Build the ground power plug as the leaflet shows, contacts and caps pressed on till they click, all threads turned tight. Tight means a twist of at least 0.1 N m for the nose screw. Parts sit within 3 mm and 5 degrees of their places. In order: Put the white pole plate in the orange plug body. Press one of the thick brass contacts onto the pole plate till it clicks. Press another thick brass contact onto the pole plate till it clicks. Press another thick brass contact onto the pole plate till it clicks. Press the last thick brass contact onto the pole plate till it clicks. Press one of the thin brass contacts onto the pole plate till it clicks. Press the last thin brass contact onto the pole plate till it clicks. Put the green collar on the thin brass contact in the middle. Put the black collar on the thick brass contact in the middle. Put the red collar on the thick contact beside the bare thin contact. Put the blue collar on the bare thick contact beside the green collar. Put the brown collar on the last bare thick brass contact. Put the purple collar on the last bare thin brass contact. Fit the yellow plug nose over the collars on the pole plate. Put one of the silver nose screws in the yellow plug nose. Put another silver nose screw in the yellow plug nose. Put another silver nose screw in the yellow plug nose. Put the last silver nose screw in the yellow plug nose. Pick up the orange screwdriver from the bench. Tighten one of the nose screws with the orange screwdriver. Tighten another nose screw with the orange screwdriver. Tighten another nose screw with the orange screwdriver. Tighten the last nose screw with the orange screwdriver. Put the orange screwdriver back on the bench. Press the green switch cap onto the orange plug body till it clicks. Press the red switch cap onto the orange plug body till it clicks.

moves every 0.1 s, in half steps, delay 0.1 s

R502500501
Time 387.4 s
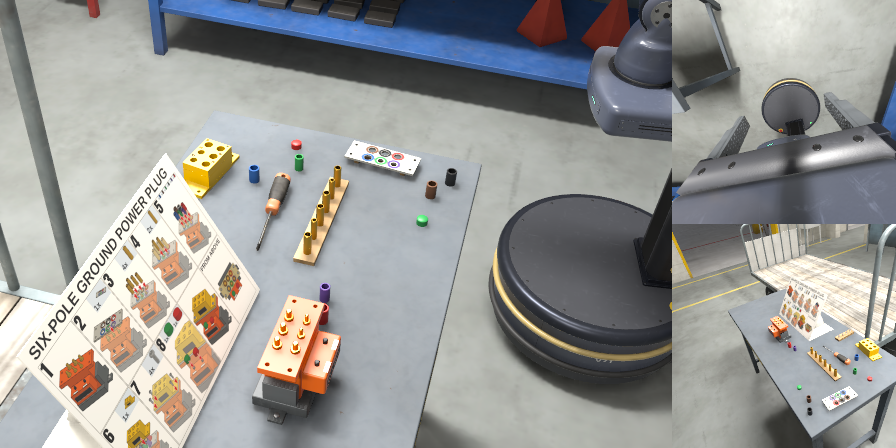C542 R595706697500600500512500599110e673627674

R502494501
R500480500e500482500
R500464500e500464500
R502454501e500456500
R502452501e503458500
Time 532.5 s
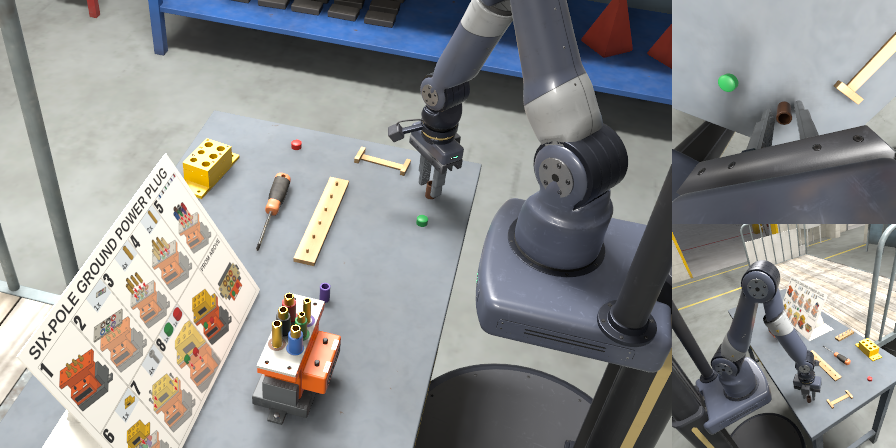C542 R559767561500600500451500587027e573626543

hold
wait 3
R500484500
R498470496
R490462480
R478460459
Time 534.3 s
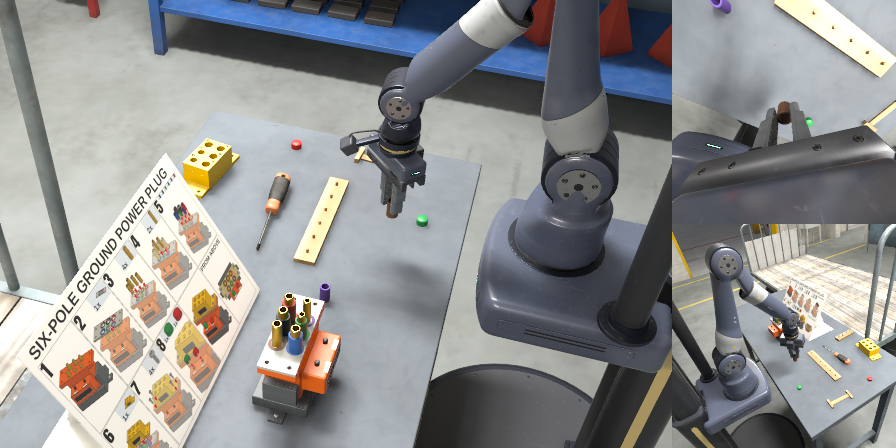C542 R535743519501600500451500587020e580614508

R450464410
R450464410
R448464409
R447464410
R447464410
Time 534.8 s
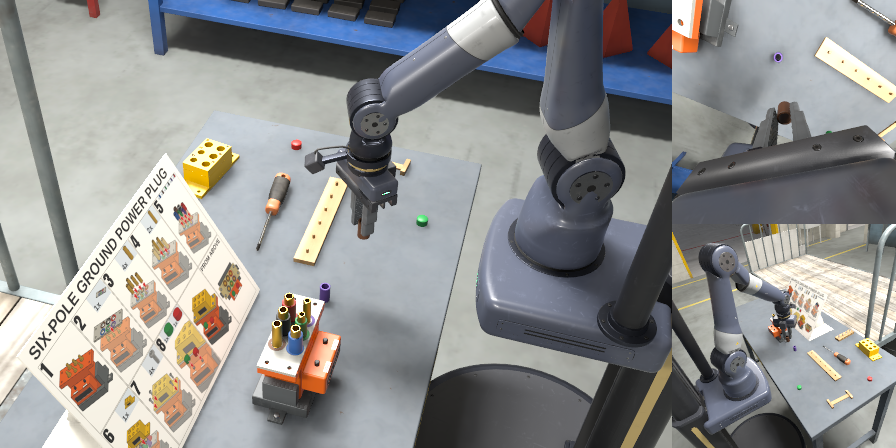C542 R522734497501600500451500587020e579614500

R450464410
R452464411
R452464411
R450468410
R448472409
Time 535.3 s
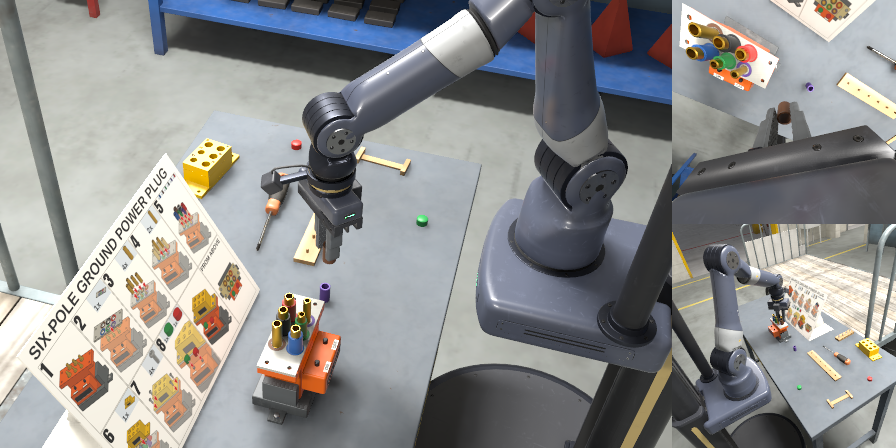C542 R506724470501600500451500587020e573617492

R450482410
R452492411
R457502420
R467508440
R481516466
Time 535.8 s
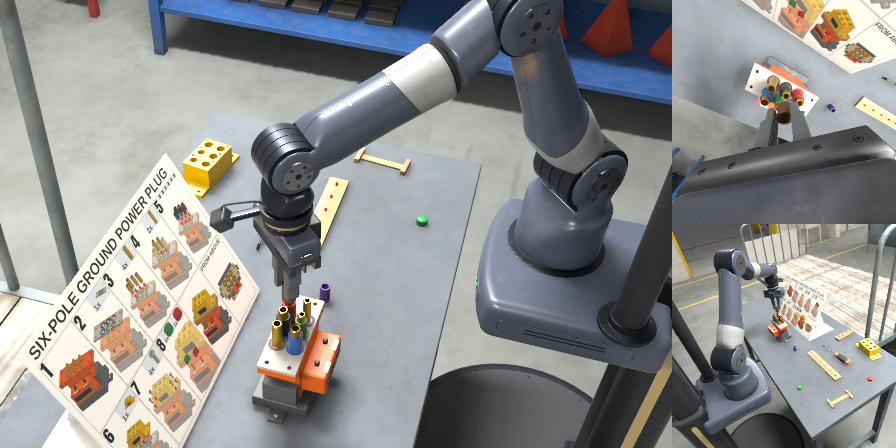C542 R492720445501600500451500587020e561626480

R494520488
R500512500
hold
hold
R502498501
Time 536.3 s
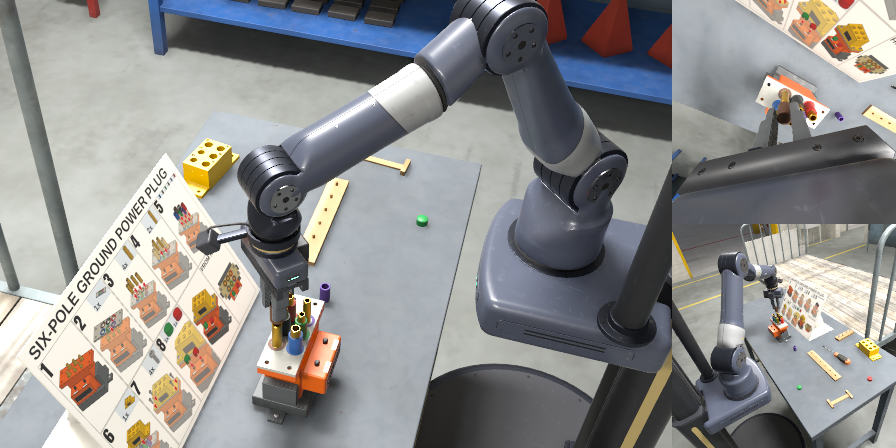C542 R489724440501600500451500587020e557629477

hold
hold
R503498502
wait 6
R502508501
R502516501
R500520503
R500516503
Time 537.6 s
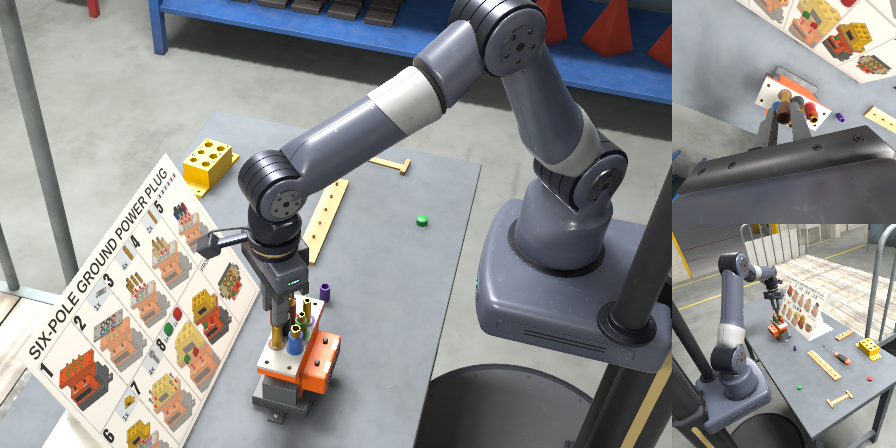C542 R489726440501600500451500587020e557629476

R502508501
hold
hold
hold
R503514502
R503528502
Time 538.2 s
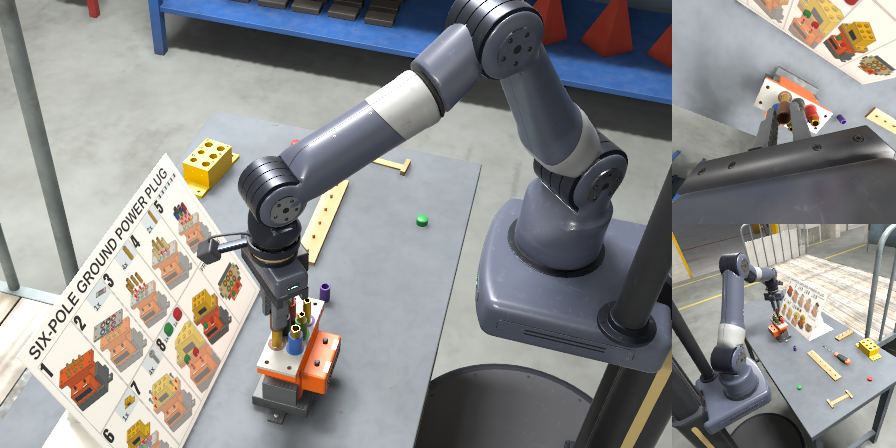C542 R489728440500600500451500587020e556630476

R502538501
R502536501
R502528501
R502516501
R502508501
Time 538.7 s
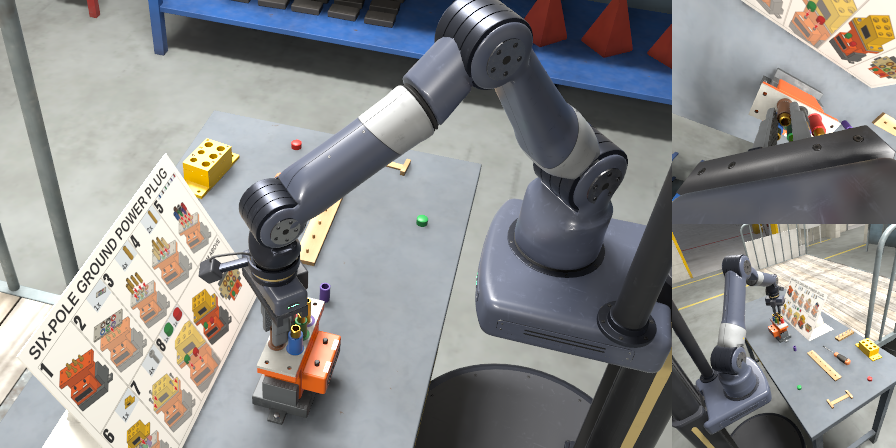C542 R489737441501600500451500587020e553633474

hold
hold
R502500501500500500510
R502500501500500500507
hold
hold
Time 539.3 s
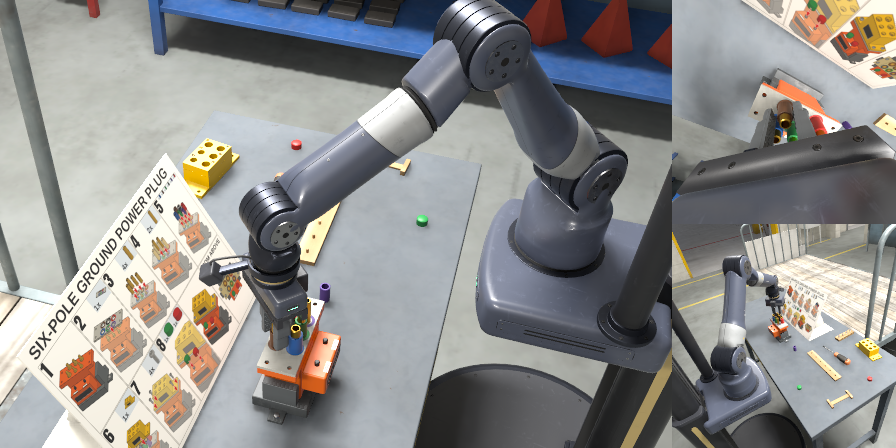C542 R489738440501600500451500587028e552633474

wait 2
R502486504
R502470504
R504454511
R509448522500500500509
R520458550
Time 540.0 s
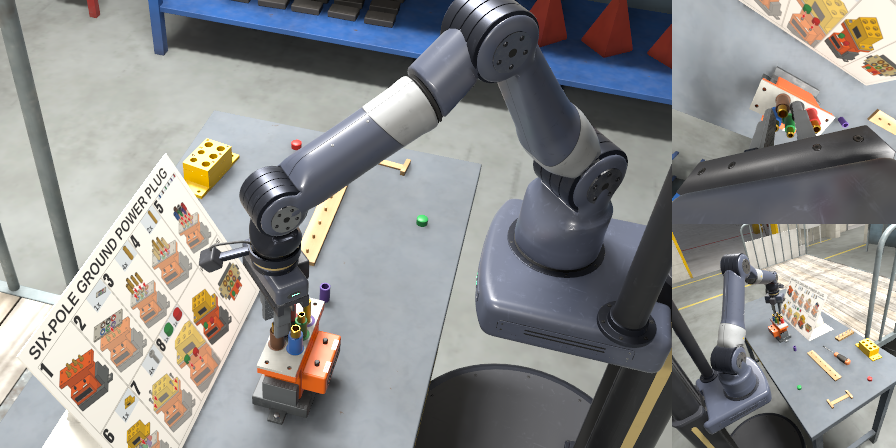C542 R490731442500600500451500587027e555631476

R531474576
R534490591
R534502595
R535524594
R532544587
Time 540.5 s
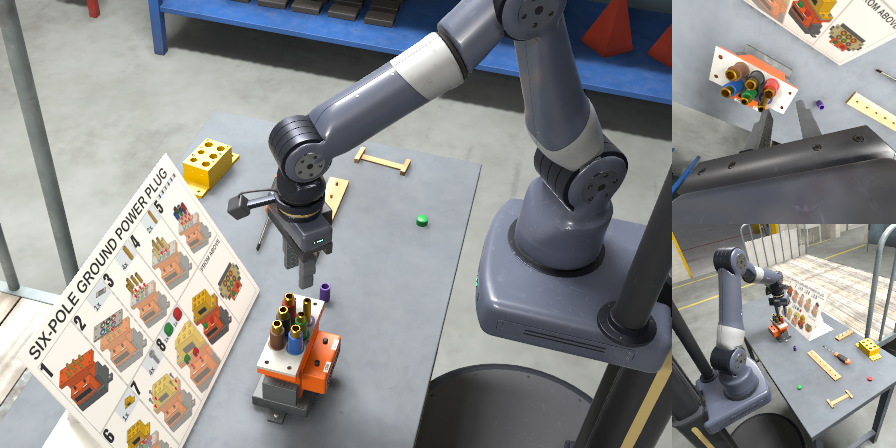C542 R498727463500600500451501587036e564622487

R530560577
R526570569
R524576565
R522576564
R521568556
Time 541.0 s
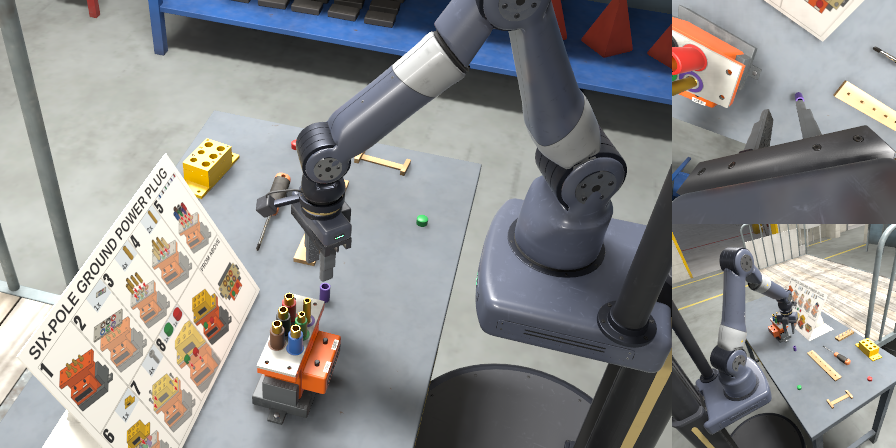C542 R505746483501600500451501587036e561623493

R518558543
R510542523
R504528508
R500514503
hold
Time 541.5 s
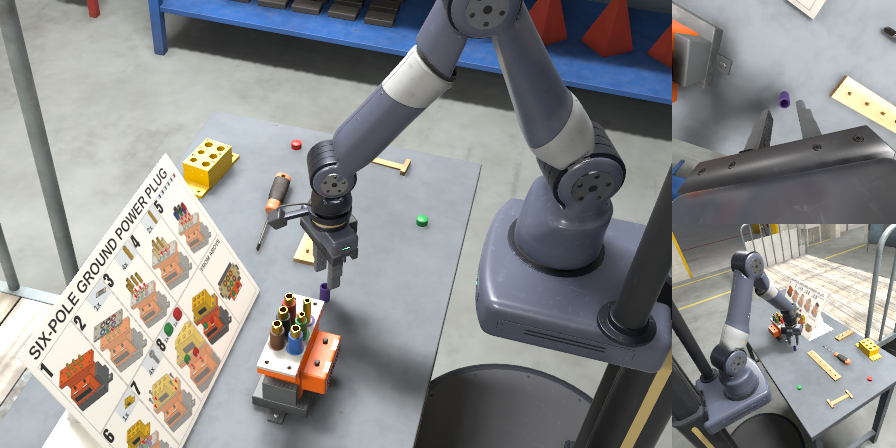C542 R508758490501600500451501587036e553627496

R502498501
hold
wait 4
R502516501
R503534502
R503536502
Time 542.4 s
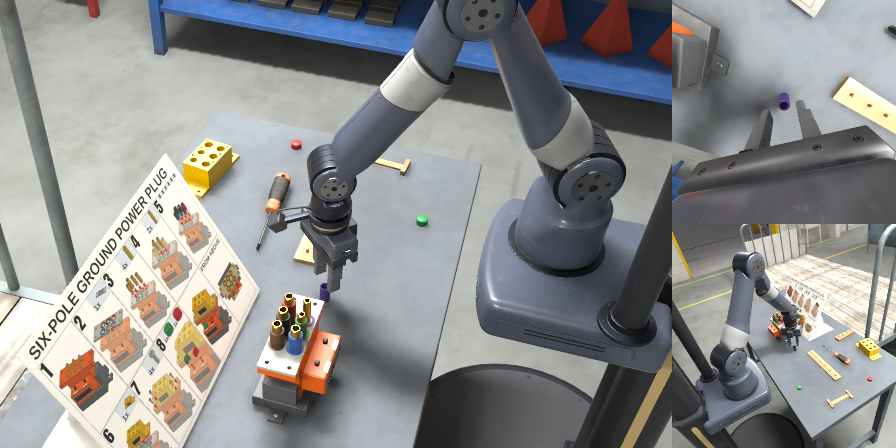C542 R508760491501600500451500587036e552628496

R503530502
R502516501
hold
hold
R502498501500500500478
hold
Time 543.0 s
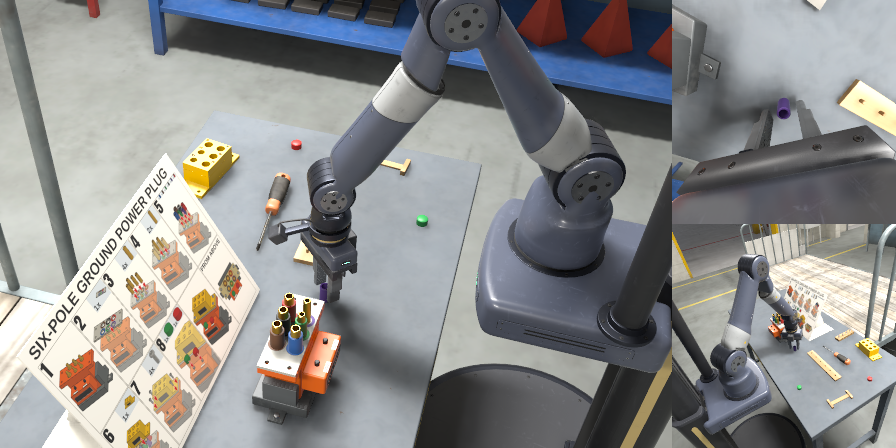C542 R509766491501600500451500587036e547632495

hold
hold
hold
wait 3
R502486501
R500470500
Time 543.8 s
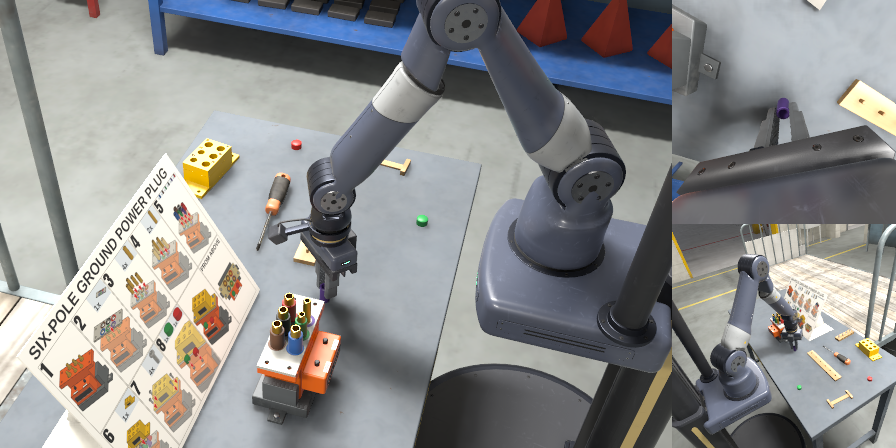C542 R509766491501600500451500587018e547632495

R500448487
R497428470
R495416456
R491414448
R492416444
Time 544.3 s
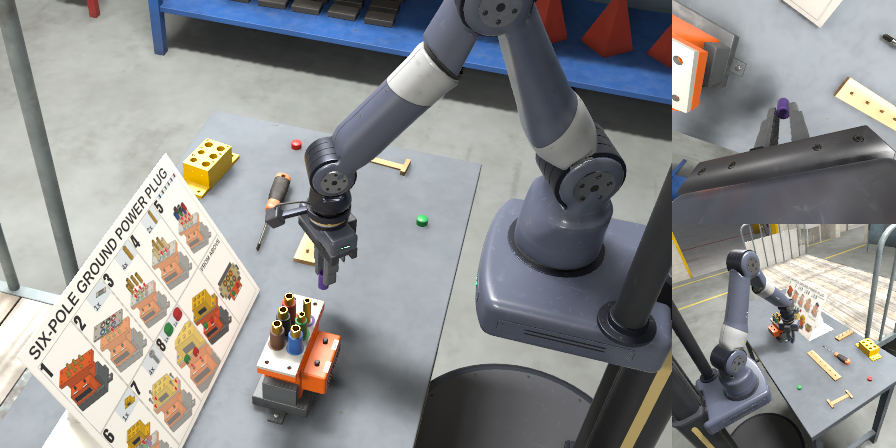C542 R507751485501600500451500587018e558625494

R492416441
R491420436
R490428433
R488440429
R488450429
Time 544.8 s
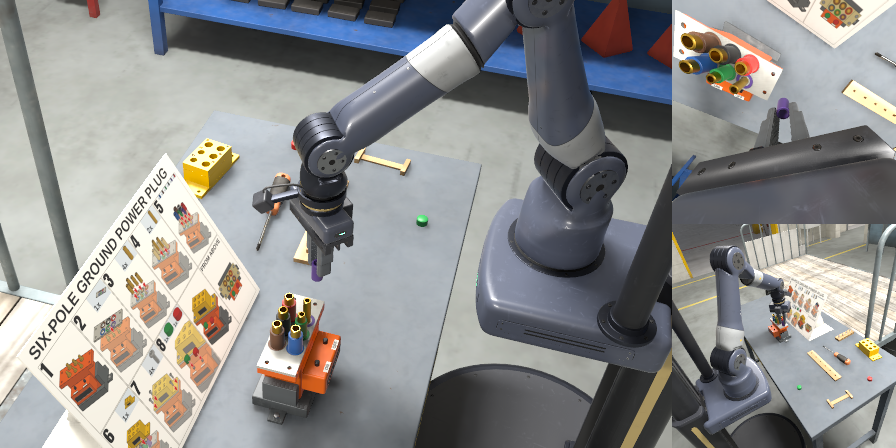C542 R504729468501600500451500587018e568620490

R490466440
R494480455
R498500476
R500514493
R500512500
